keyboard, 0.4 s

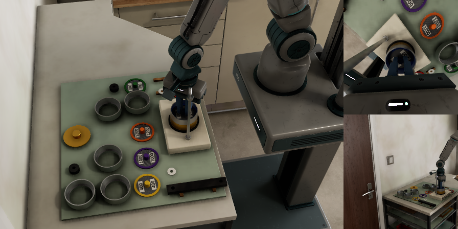R 37 968 838, 0 100 0, -90 0 43, 13. Base. Camera 1059, 0 76 65, 100 0 0

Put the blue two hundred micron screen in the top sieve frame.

> z16
